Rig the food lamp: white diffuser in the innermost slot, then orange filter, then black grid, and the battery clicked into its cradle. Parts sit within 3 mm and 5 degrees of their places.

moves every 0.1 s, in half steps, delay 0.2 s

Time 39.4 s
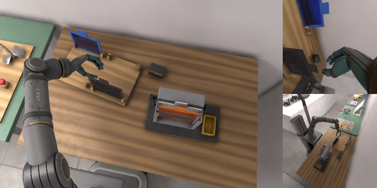C570 R457679336566573481537491593024t513521604i518557606m503558605e445634247

hold
hold
hold
R506498499
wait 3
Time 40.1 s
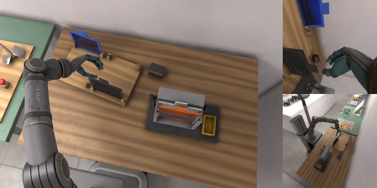C570 R457679336566573481536491593024t513521604i518557606m503558605e445634247

hold
R503516497
R504532493i500498500
R506544490t500505499i500496499m500498499
R508544492t500502500i500497500m500498500
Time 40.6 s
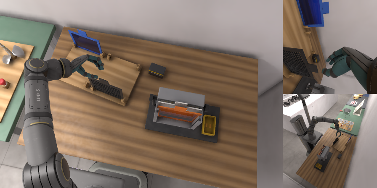C570 R458680336566573481536491593024t513521604i518557606m503558605e445634246

R509540494t500502500i500498500m500499500
R509536496t500504499i500497499m500499500
Rt500499500i500499500
R504510499t500503499i500498499m500498499
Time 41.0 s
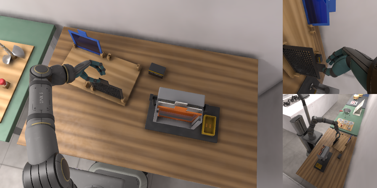C570 R459688335566573481536491593019t513524604i518554605m503556605e445634246

Rt500499501i500502501m500499501
Rt500501500i500499500m501500500
Rt500499501m500499501
Rt500504500i500495500m500495500
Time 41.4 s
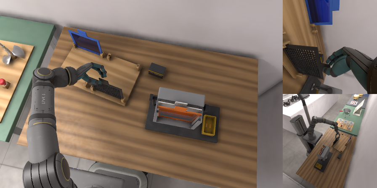C570 R459690334566573481536491593016t513525604i518553605m504555605e445634246

hold
Rt500505500i500495500m500494500
Rt500504500i500495500m500495500
Rt500504500i500495500m500495500
Rt499504500i500495500m500494500
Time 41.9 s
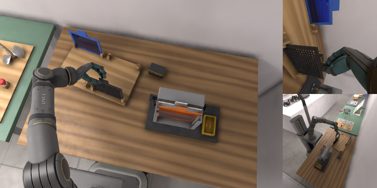C570 R459690334566573481536491593008t513529604i518549605m503550605e445634246

Rt499504500i500496500m500494500
Rt500503499i500497499m500499499
Rt501506498i499497498
hold
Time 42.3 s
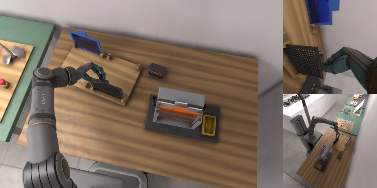C570 R459690334566573481536491593001t512531605i518544606m503545607e445634246

Rt501508498i499495499m500496499
Ri500494499
hold
hold
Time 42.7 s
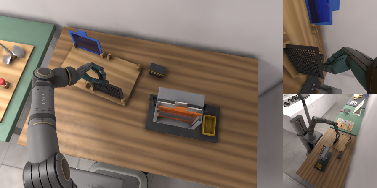C570 R459690334566573481536491593001t513532605i517544606m503546606e445634246

R502480501t501510497i499494498
R502456501t502514495i499491497m501495498
R504428499t502516494i499490496m501494497
R503410497t502516494
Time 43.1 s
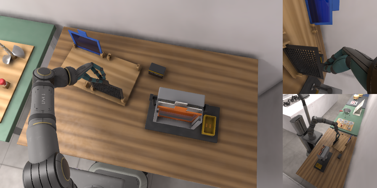C570 R459689334566573481536491593000t513531605i518543606m503545606e445634246

R509392494
R514380490
R526374481500498498500
R536376472
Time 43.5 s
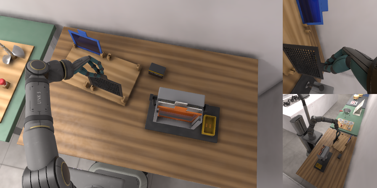C570 R460675334566573481536491593000t513532605i518543606m504545606e446632244

R552382460499496496500
R564392451499494496500
R576404441499492494500
R582418434499492494500
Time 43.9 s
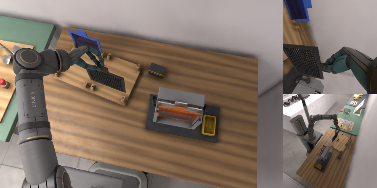C570 R465654330567572482535491593000t513532605i518543606m504545606e448630238

R589432428499492494500
R594442424497492495500
R598446423497492495500
R598450423499492494500
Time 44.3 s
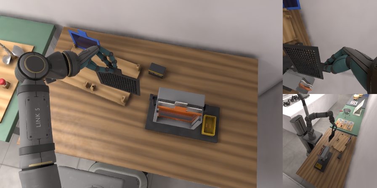C570 R479638319570570485530491595000t513532605i518543606m504545606e452627226

R598452423499490494500
R598458423499490494500
R600468429499490494500
R602482437499492494500
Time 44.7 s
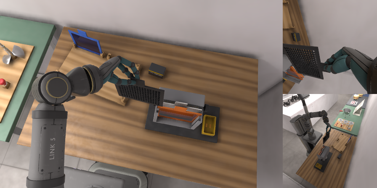C570 R496629305573567488525491596000t513532605i518543606m504545606e454627213

R600506454499494494500
R592530470
R572544490500498498500
R550546502
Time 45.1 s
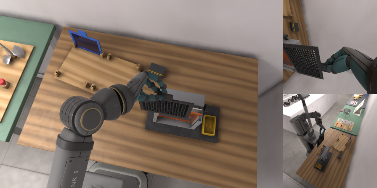C570 R513625294576565491519491598000t513532605i518543606m504545606e455629204

R526532506
hold
Rt503516494
hold
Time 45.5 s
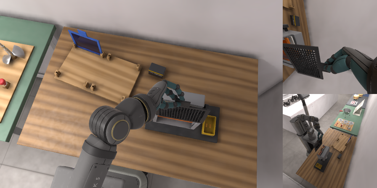C570 R524633293576564492518491598000t513532605i518543606m504545606e456629202

hold
hold
hold
R501498504
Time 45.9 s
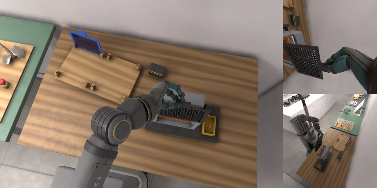C570 R524633293576564492518491598000t514532605i518543606m504544606e456629202

hold
R501500504
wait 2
R502508510500496500500
R506516515502494500500
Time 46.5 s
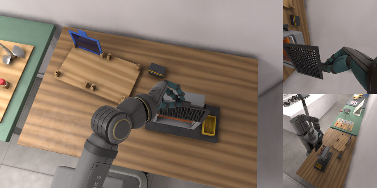C570 R524633293576564492518491598000t514532605i518543606m504544606e456629203

R507524519502494500500
R508524515502496500500
R504518509
hold
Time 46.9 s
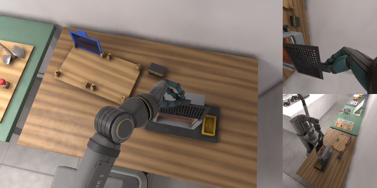C570 R524637295577564495515490598000t514532605i518543606m504544606e456629203

hold
hold
R501506504
R501514504502500501500
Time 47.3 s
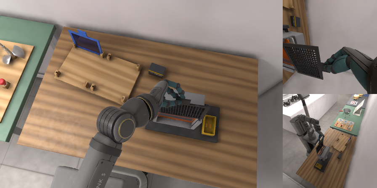C570 R525638296577564495515490598000t514532605i518543606m504544606e456629203

R499518504
R497514503
R494510501
R496506501500500502500
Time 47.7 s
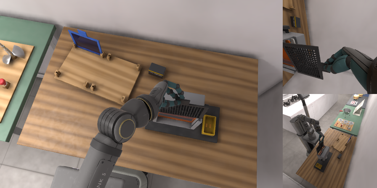C570 R524640296576564496515489598000t514532605i518543606m504544606e456629202

R502504501499500504500
R508506500500500508500
R515510500501500510500
R516512498502500510500
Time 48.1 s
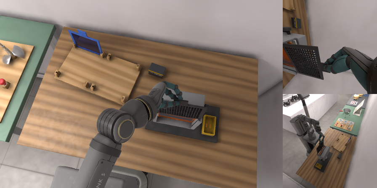C570 R524641296576565496515489598000t514532605i518543606m504544606e456629202

R512510499
R506504500
hold
hold
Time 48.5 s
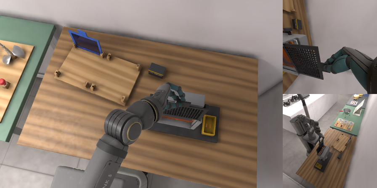C570 R526643296572569497515489598000t514532605i518543606m504544606e457629203

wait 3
Re480496509
Re467496517
Re460496523
Re466498521
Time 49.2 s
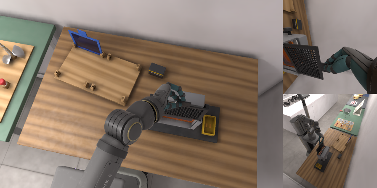C570 R526643296572569497515489598000t514532605i518543606m504544606e454628204

Re468498521
Re470498520
Re470498520
Re471498522
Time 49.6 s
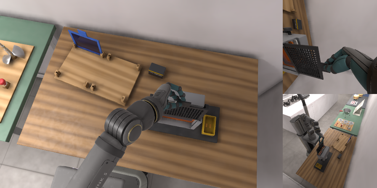C570 R526643296572569497515489598000t514532605i518543606m504544606e449628207

Re472500521
Re472502521
R502510500502496501500
R503530497510486499500
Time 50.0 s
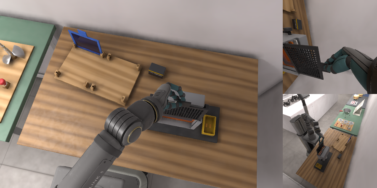C570 R526643296572569497515489598000t514532605i518543606m504544606e444628210

R505554495518476499500
R506570490524470498500
R507576488526466497500
R507580488526466497500
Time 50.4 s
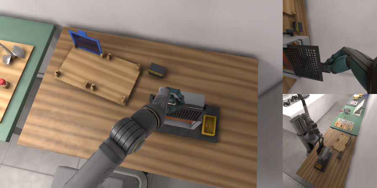C570 R526649296572569508506482598000t514532605i519543606m504544606e441629209

R508576490524470498500
R504566493518478499500
R503554495511484501500
R501540498t503514495i498486494m500493496
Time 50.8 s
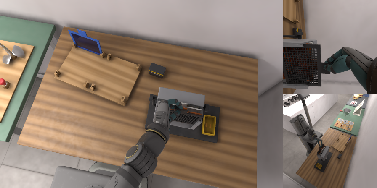C570 R527661294570564532488467594000t514533604i519546607m504545606e450632195

R500528500t502508497i498491497m500495498
Rt500501500i499498500m500499500
Rt500499500i499501500m500501500
Rt500498500i500501500m500501500
